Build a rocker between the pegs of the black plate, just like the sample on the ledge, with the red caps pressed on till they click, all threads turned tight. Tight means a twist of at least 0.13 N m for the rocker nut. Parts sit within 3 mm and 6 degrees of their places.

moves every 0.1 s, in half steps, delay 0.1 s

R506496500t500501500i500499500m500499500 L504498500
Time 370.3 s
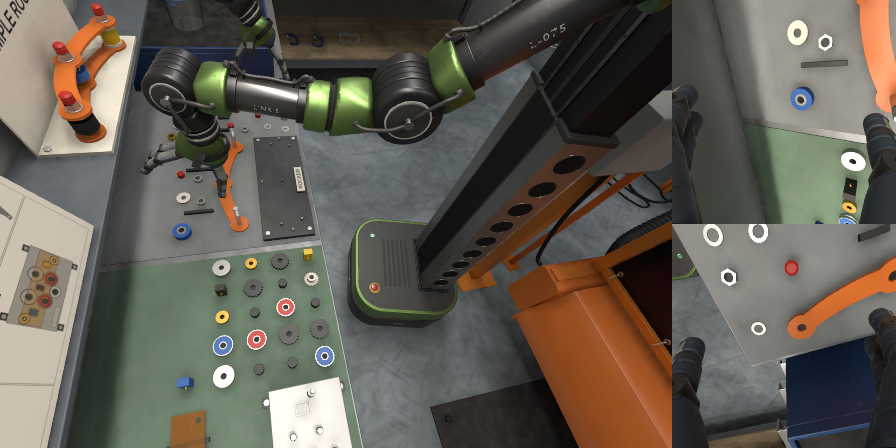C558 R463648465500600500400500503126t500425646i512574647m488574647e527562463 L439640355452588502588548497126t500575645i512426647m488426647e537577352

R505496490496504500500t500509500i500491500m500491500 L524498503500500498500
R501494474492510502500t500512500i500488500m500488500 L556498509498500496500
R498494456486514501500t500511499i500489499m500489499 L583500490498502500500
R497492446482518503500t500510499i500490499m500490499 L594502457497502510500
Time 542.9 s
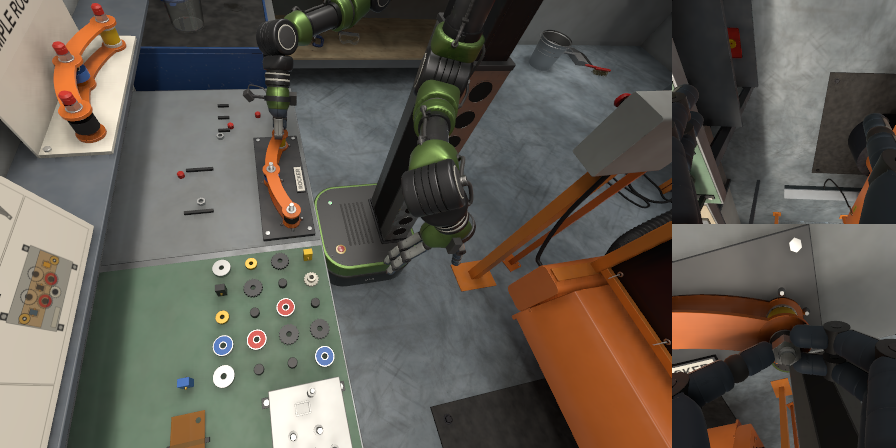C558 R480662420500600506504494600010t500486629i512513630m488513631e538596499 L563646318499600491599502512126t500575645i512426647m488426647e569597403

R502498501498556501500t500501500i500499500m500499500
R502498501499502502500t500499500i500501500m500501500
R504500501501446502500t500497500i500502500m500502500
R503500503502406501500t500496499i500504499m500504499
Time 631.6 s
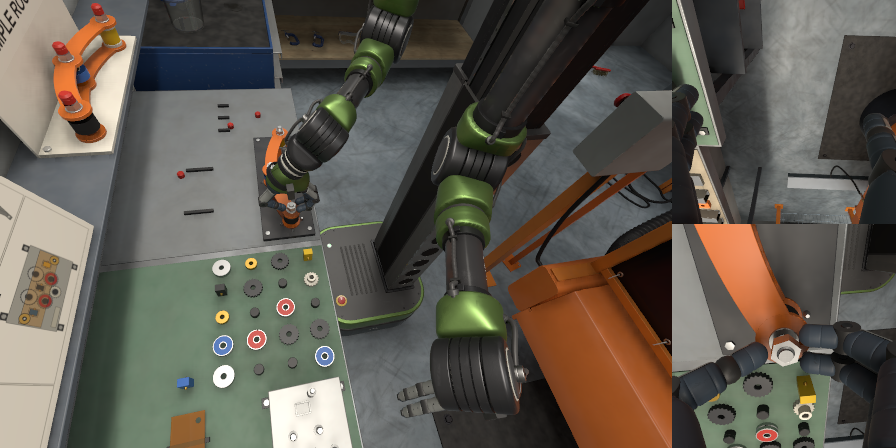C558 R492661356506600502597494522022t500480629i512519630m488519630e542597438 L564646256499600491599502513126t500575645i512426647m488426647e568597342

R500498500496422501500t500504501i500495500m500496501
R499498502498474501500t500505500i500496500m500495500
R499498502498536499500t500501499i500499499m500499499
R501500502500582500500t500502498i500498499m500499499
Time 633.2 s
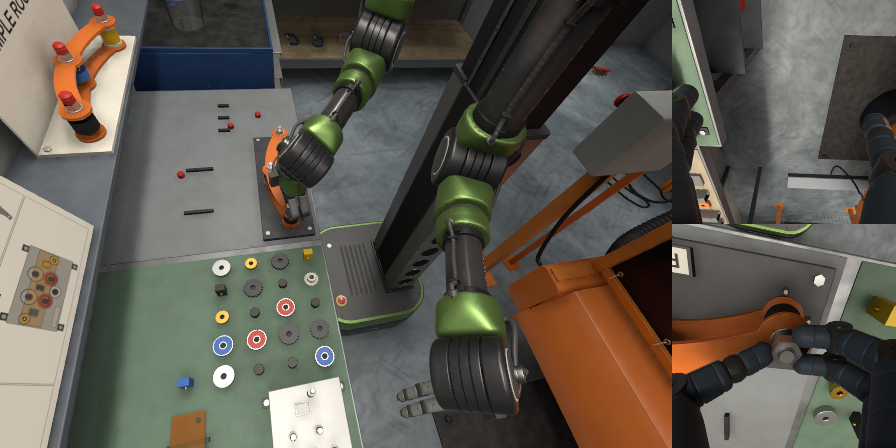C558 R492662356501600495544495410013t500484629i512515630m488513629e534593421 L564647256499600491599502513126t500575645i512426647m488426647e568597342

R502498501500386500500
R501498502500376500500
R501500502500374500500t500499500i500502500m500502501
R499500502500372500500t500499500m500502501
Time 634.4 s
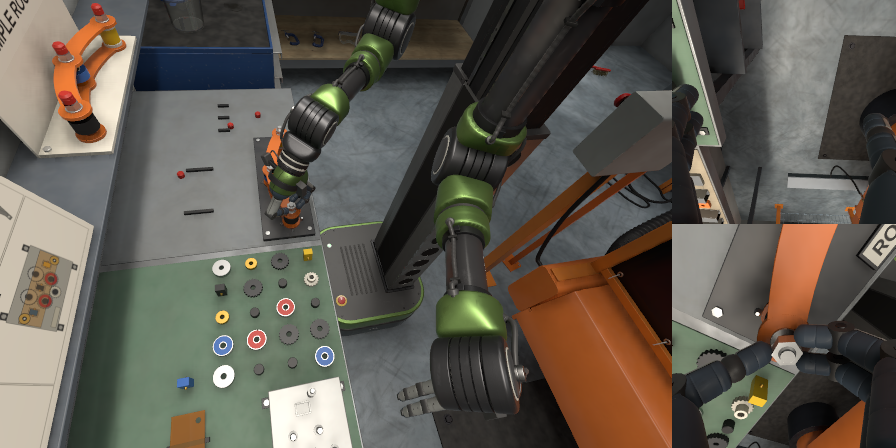C558 R492661356503600504566495575014t500484630i512515631m488515631e543597442 L564646256499600491599502513126t500575645i512426647m488426647e568597342

R501500502500608500500t500504496i500498498m500498498
R499500502499622502500t500507496i500497498m500497498
R499498502499626502500t500505497
R501498502499628502500t500505498i500497499m500495498
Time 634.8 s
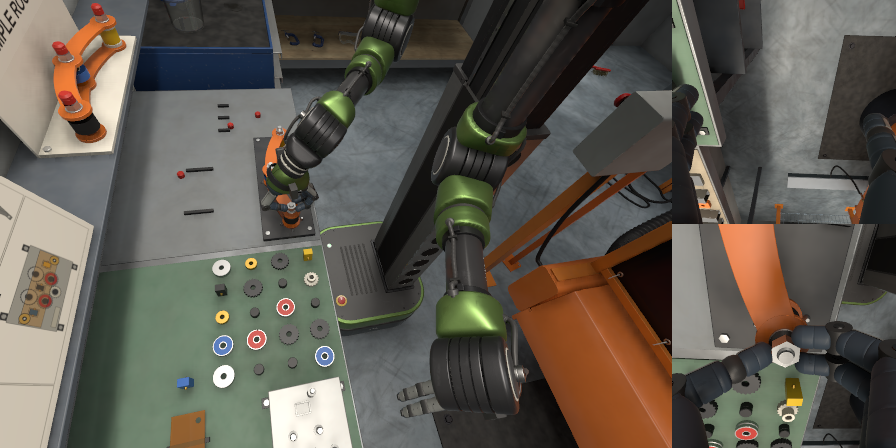C558 R492662356506600502596494529012t500485628i512514629m488514630e542597438 L564646256499600491599502513126t500575645i512426647m488426647e568597342

R503498503500628500500t500505498
R503498503502628501500i500497499m500496499
R503498503502628501500t500505498i500496499
R503498503502628501500
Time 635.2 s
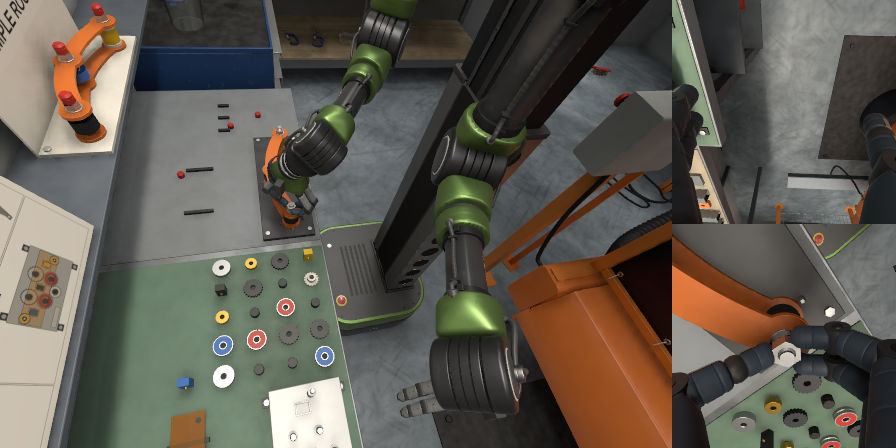C558 R492662356505600496587494451010t500486628i512513629m488513629e538595429 L564646256499600491599502513126t500575645i512426647m488426647e568597342

R503498503502596501500t500502499i500498499m500498499
R501498502502548499500t500499500i500501500m500500499
R501498502501510498500t500498500i500502500m500502500
Rt500497500i500503500m500503500
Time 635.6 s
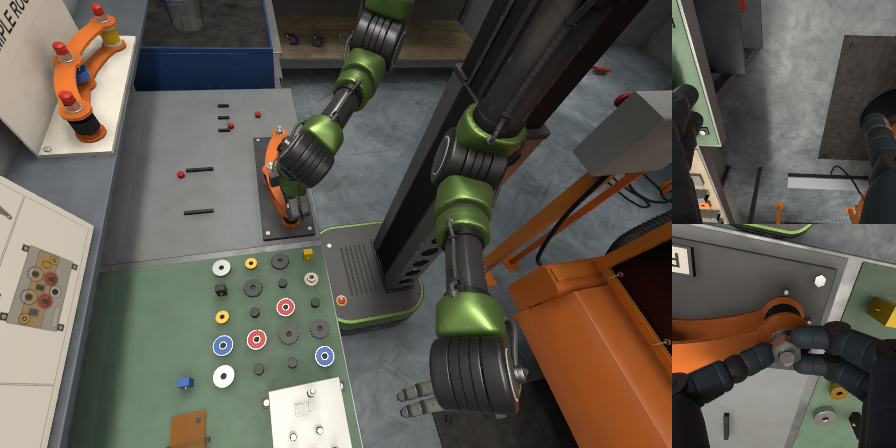C558 R492662356501600495543495410011t500485628i512513630m488513630e534593421 L564647256499600491599502513126t500575645i512426647m488426647e568597342

Rt500497500i500504500m500504500
hold
hold
R502500501500492500500i500501500m500501500
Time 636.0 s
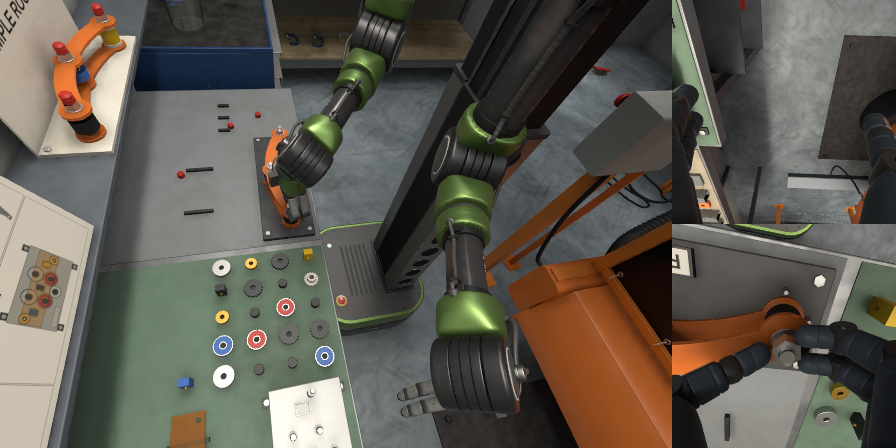C558 R492662356502600495544495411018t500482628i512517630m488517630e534593421 L564646256499600491599502513126t500575645i512426647m488426647e568597342

R502500501500456500500t500499500i500501500m500501500
R502500501500414500500t500499501i500501501m500501501
R501498502500386500500t500499501i500501501m500501501
R501498502500374500500t500499501
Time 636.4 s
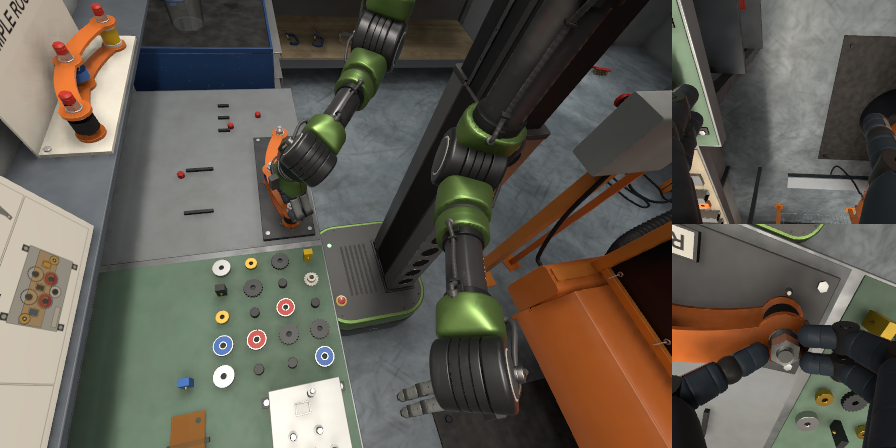C558 R492662356504600496565495424021t500481629i512518630m488518630e536594424 L564647256499600491599502513126t500575645i512426647m488426647e568597342

R501498502499372502500i500501500m500501500
R502498501498372501500
R500498500498374501500
R500500500498374499500t500501500m500499500
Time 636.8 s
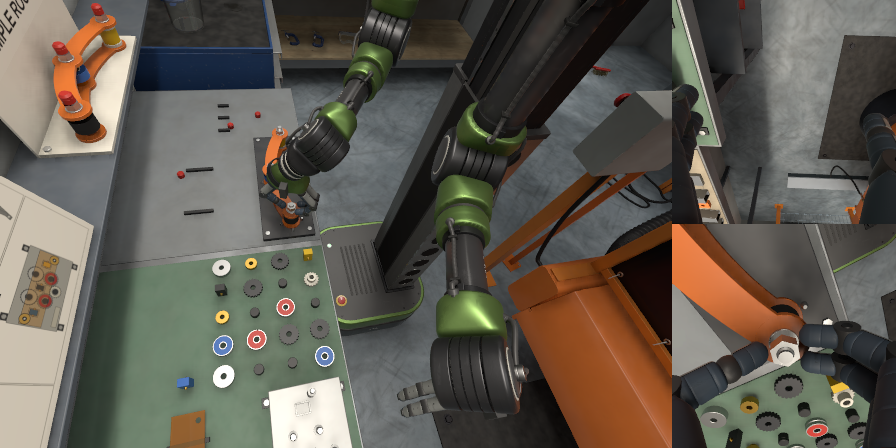C558 R492662356506600500600494493022t500480630i512519630m488519631e540596434 L564646256499600491599502513126t500575645i512426647m488426647e568597342

R502500501498374501500t500503498i500498499m500498499
R502498501496382501500t500503500i500497500m500497500
R500498500496422501500t500505500i500495500m500495500
R499498502498474501500t500504501
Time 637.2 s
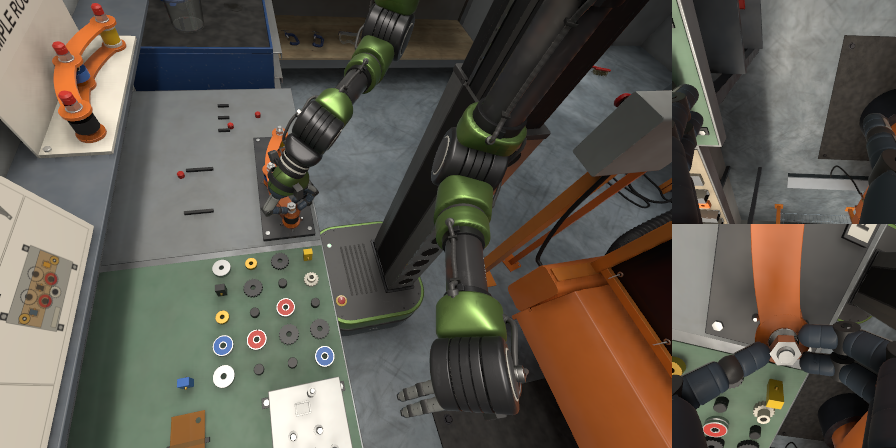C558 R492662356504600504576494565019t500482629i512518630m488518630e543597441 L564647256499600491599502513126t500575645i512426647m488426647e568597342

R501498502498534499500t500501500i500498500m500499500
R501498502500582500500t500503498i500498499m500499499
R501500502500612500500t500506496i500496498m500497498
R501500504499624502500t500505496i500497498
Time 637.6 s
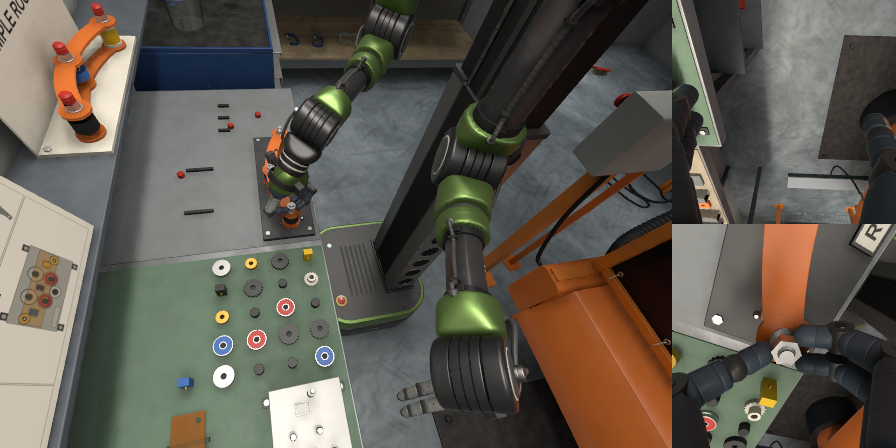C558 R492662356504600504575494565014t500484630i512516631m488515630e543597441 L564646256499600491599502513126t500575645i512426647m488426647e568597342

R501498504499628502500t500505497i500497498
R501498504499628502500t500506497i500496498m500497499
R501498502501628502500t500507496i500495498m500497498
R503498503502628501500t500508495i500494497m500496498
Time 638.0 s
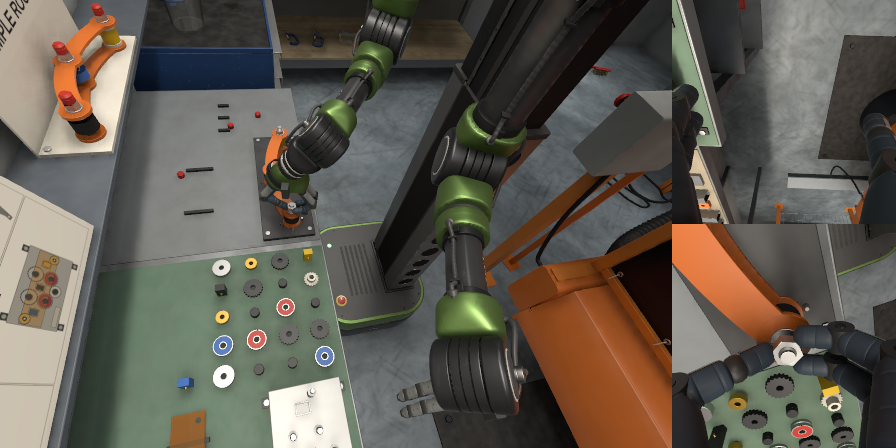C558 R492662356506600499600494495012t500485628i512515630m488513629e540596433 L564647256499600491599502513126t500575645i512426647m488426647e568597342

R503496503502628501500t500508495i500493497m500495498
R504496501502624501500t500507496i500494498m500496499
R502496501502586501500t500503498i500498499m500499499
R502496501500534500500t500499500i500501500m500501500
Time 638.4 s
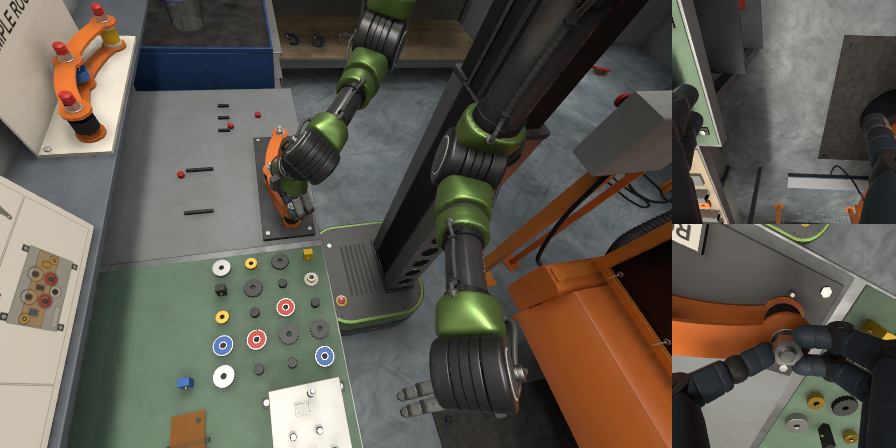C558 R492662356503600495558495419010t500486628i512515630m488512629e535594423 L564646256499600491599502513126t500575645i512426647m488426647e568597342

R502498501500470500500t500498500i500502500m500503500
R502498501501418498500t500497500i500503500m500504500
R502498501501386498500i500503500
R499498502500374500500
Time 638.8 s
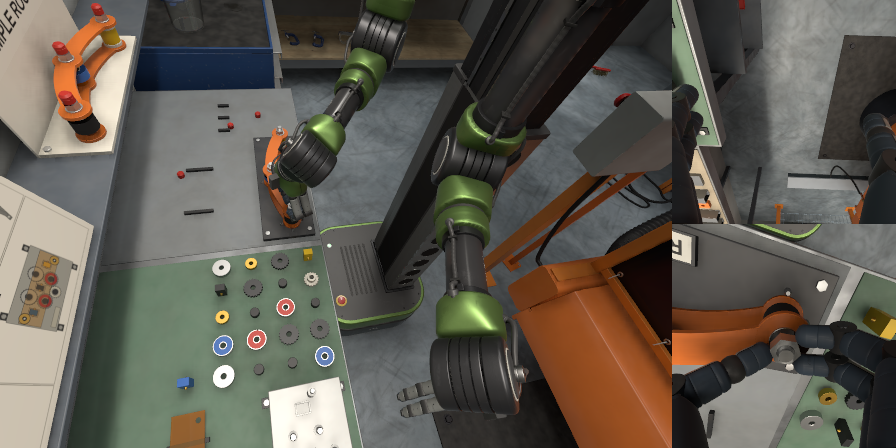C558 R492662356503600496561495421016t500483628i512517630m488514629e535594423 L564646256499600491599502513126t500575645i512426647m488426647e568597342

R499500502498372501500t500499500i500501500m500502500
R499500502498372501500
R501500502498372501500t500499500m500502501
R502498501498374501500t500500501i500499500m500500501
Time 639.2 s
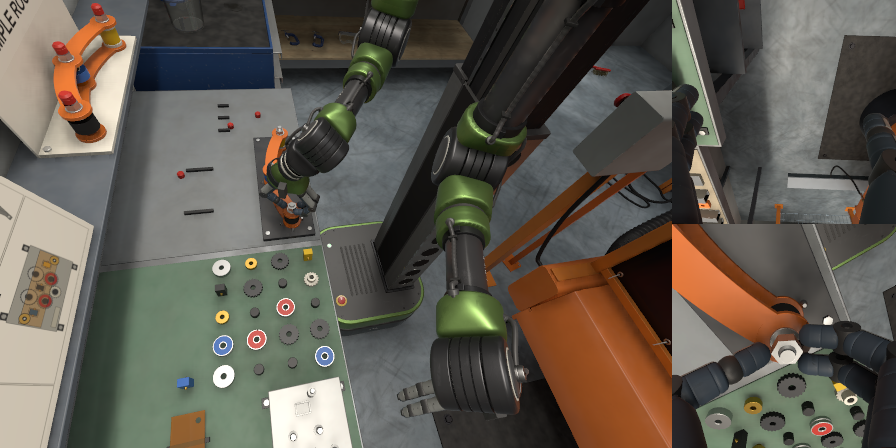C558 R492662356506600500599494489019t500482628i512519630m488517629e540596433 L564646256499600491599502513126t500575645i512426647m488426647e569597342

R502498501498374501500t500501500m500500501
R500498500498378501500t500500501
R500498500496412501500t500504501i500496501m500496501
R500498500496462501500
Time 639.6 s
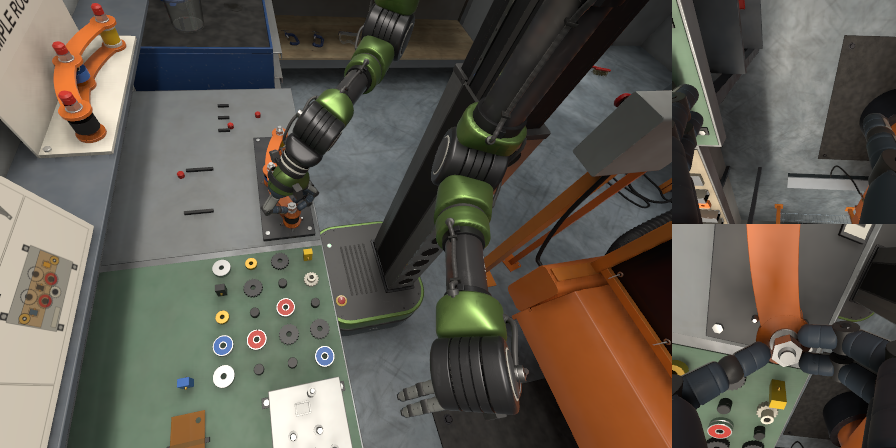C558 R492662356505600505578494563019t500482629i512518630m488518630e543597441 L564646256499600491599502513126t500575645i512426647m488426647e568597342

R501498502498524499500t500504500i500495500m500496500
R501500504500574500500t500503498i500498499m500498499
R501500502500608500500t500507495i500496497m500495497
R501500502499622502500t500508494i500496497m500494496
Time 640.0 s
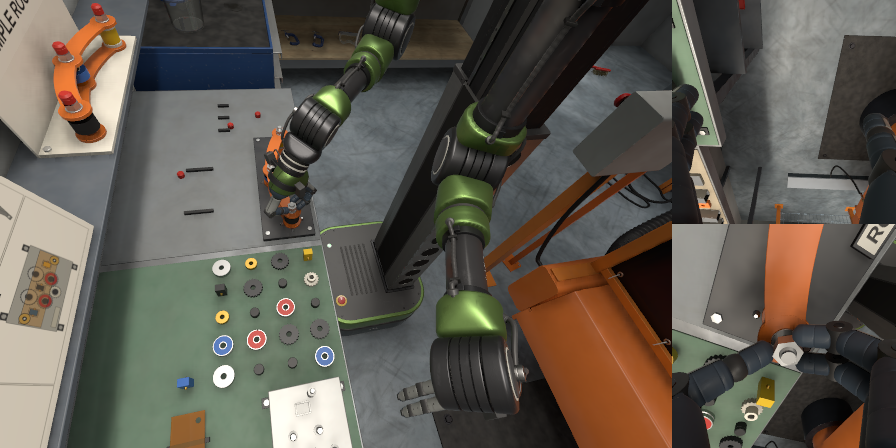C558 R492662356505600503578494562013t500484630i512514631m488515631e543597441 L564646256499600491599502513126t500575645i512426647m488426647e568597342

R501498502499626502500
R501498502501628502500t500509495i500494498m500493497
R501496502501628502500
R502496501502628501500t500509495m500492497
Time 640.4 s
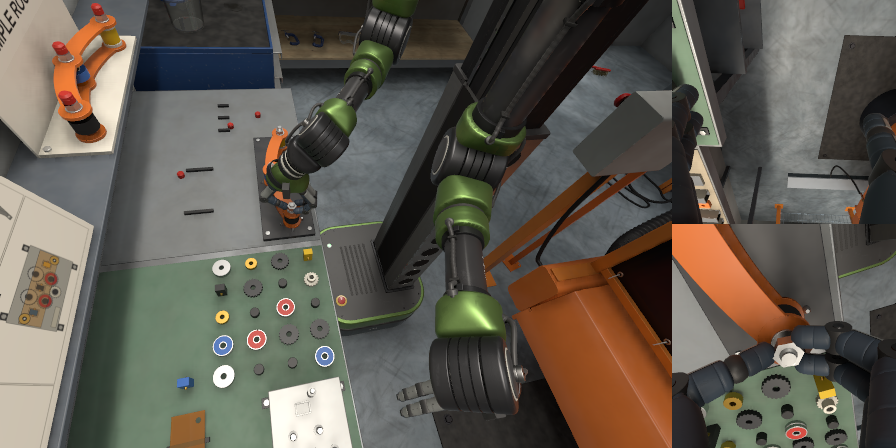C558 R492662356506600499599494489011t500486628i512514629m488514630e540596434 L564646256499600491599502513126t500575645i512426647m488426647e568597342

R502496501502628501500
R502496501502628501500t500508496i500496498
R502496501502598501500t500504498i500498499m500496498
R502496501502548499500t500499500i500501500m500501500
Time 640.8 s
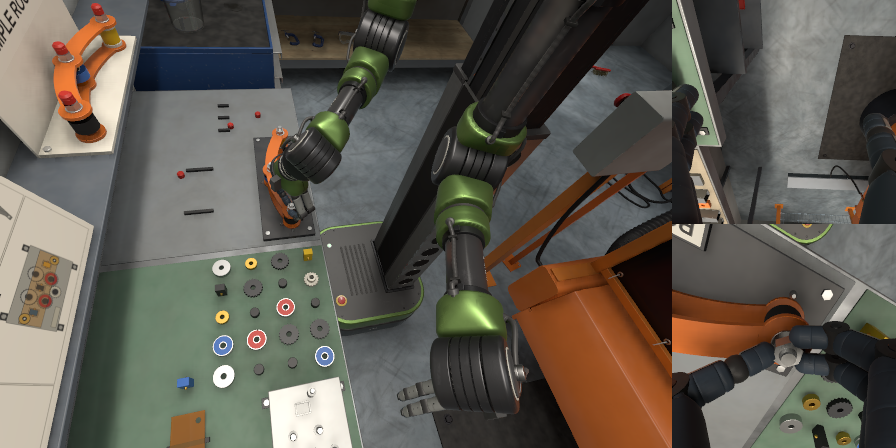C558 R492662356503600495569494428010t500486628i512512630m488514630e536594424 L564646256499600491599502513126t500575645i512426647m488426647e568597342

R500498500501484498500t500499500i500502500m500502500
R502498501501426498500t500498500i500503500m500503500
R502498501501390498500t500497500i500504500m500504500
R502498501500376500500t500498499m500503500
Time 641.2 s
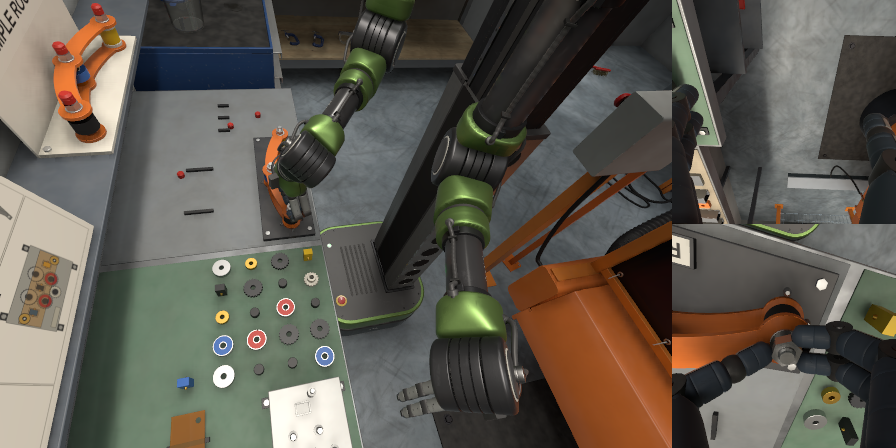C558 R492662356503600495559495419015t500483629i512515630m488516630e535594423 L564646256499600491599502513126t500575645i512426647m488426647e568597342

R501498502500374500500
R501500502499372502500t500499500i500502500
R499500502498372501500t500499501
R502500501498372499500i500500501m500499500
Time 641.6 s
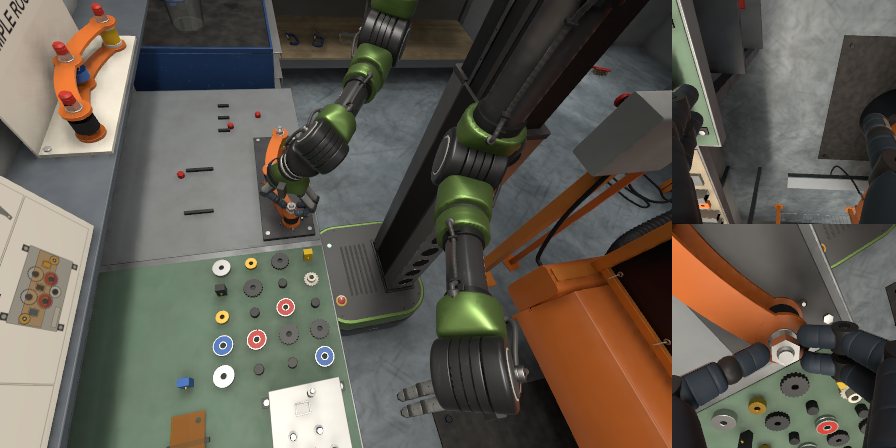C558 R492662356506600500599494484020t500481628i512518630m488519631e540596432 L564647256499600491599502513126t500575645i512426647m488426647e568597342

R502498501498374499500i500499500
R502498501498376501500t500503499i500497499m500497499
R501498502496404501500t500504500i500495500m500495500
R499498502496452501500t500504500
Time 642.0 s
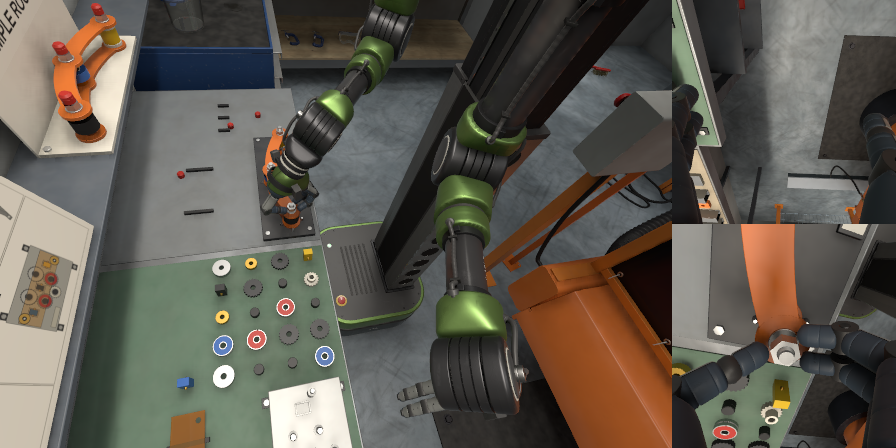C558 R492662356505600505580493560020t500481629i512517630m488518630e542597440 L564646256499600491599502513126t500575645i512426647m488426647e568597342

R499500502498488501500t500504501i500497501m500496501
Rt500504497i500497498m500497498
Rt500509494i500494496m500493496
Ri500493496m500492495
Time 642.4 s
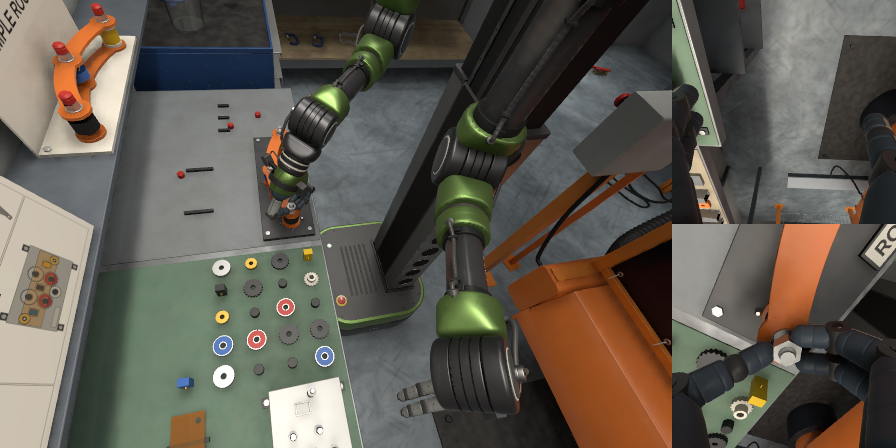C558 R492662356503600504566495575012t500485629i512514631m488515631e543597442 L564646256499600491599502513126t500575645i512426647m488426647e568597342

R501498502t500505497i500497498m500495497
Rt500505498i500496499m500494498
hold
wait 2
R501498504i500497499m500495498
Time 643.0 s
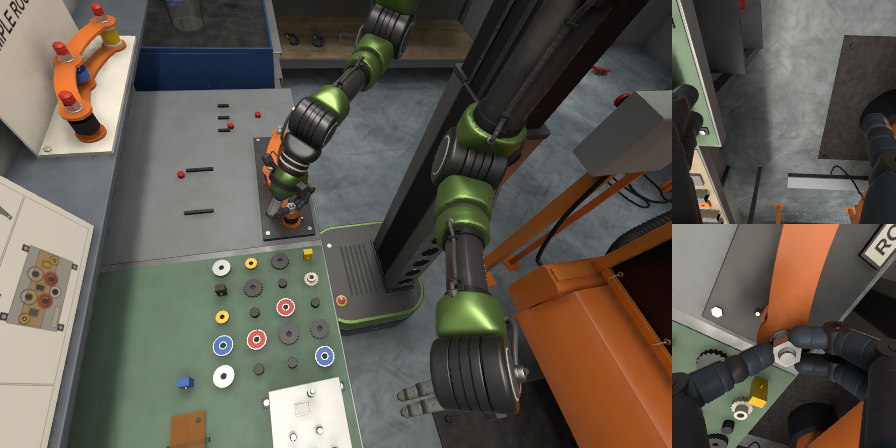C558 R492662356503600504566495575011t500486628i512512630m488514630e543597442 L564646256499600491599502513126t500575645i512426647m488426647e568597342

Rt500505498
Rt500504498i500498499
Rt500505497i500497498
R501498502t500506497
R501498502500508500500m500494497
R503498505501544498500
R503498505501582498500t500503498i500499499m500496498
R501498504500612500500t500504498
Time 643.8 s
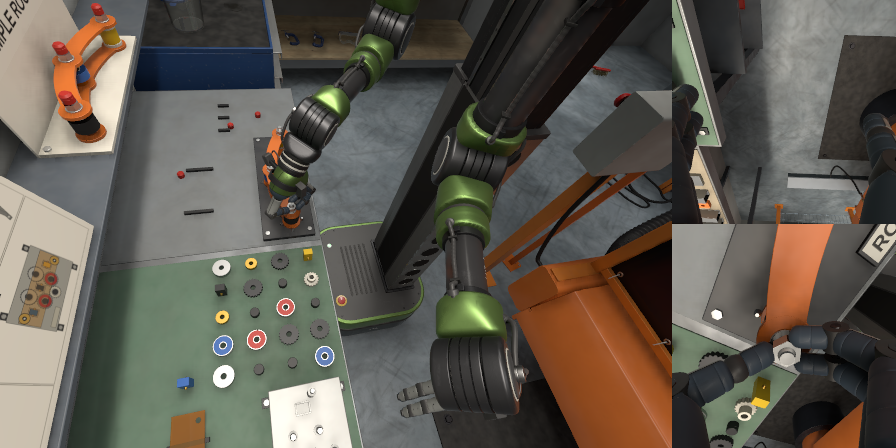C558 R492662356504600504572494569010t500486628i512512630m488514630e543597442 L564646256499600491599502513126t500575645i512426647m488426647e568597342

R501498504499624502500
R501498504499628502500t500505497i500498499m500495497
R501498504499628502500t500506497i500497499
R501498504501628502500m500494497
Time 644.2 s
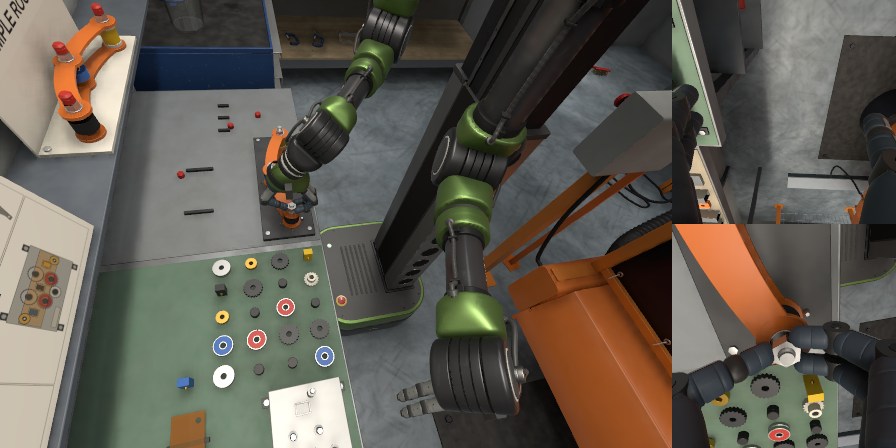C558 R492662356506600500600494503011t500485628i512512630m488514630e541596436 L564647256499600491599502513126t500575645i512426647m488426647e568597342

R501496502502628501500t500506497i500496499
R503496503502628501500t500506497
R503496503502622501500t500505498i500497499m500495498
R501496502502580501500t500502499i500499499m500498499
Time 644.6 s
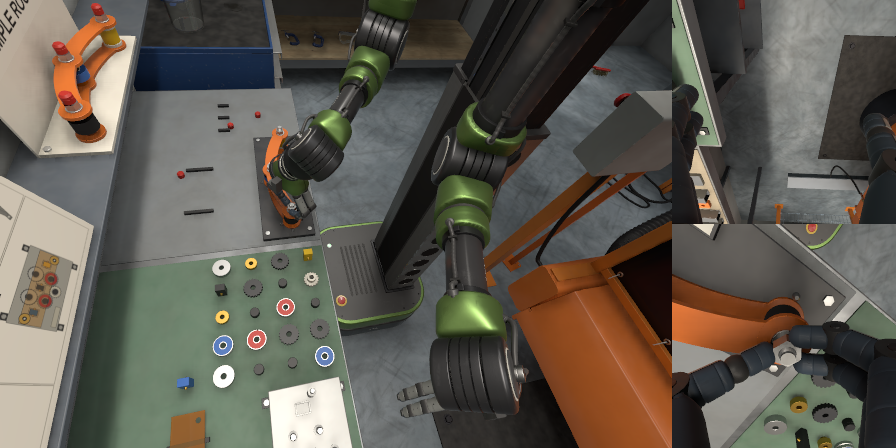C558 R492662356504600496571494430010t500486628i512512630m488513630e536594425 L564646256499600491599502513126t500575645i512426647m488426647e568597342

R501496502502528501500t500499500i500501500m500501500
R499498502500464500500t500498500i500502500m500502500
R500498500498414499500t500497500i500503500m500503500
R499498502498384499500t500496499i500504499m500504499
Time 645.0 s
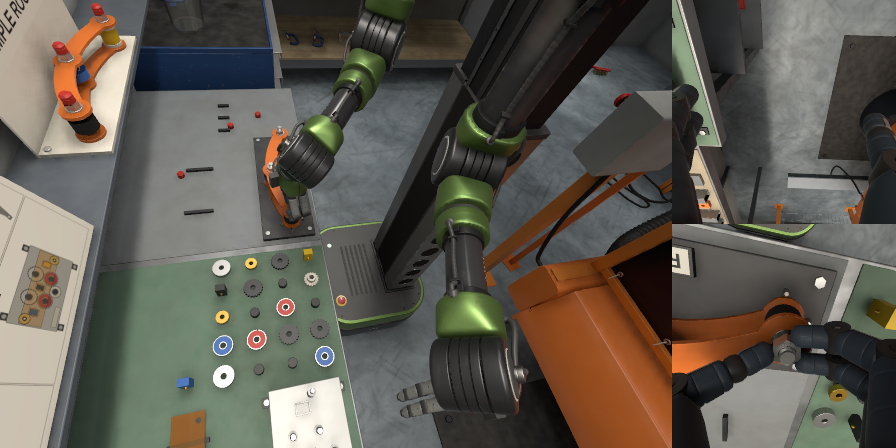C558 R492662356502600496550495414013t500484629i512514630m488515630e535593422 L564647256499600491599502513126t500575645i512426647m488426647e568597342

R499498502500374500500
R501500502500372500500i500502500m500502500
R502500501499372502500t500499501i500502501
R502500501498372501500i500502501m500501501
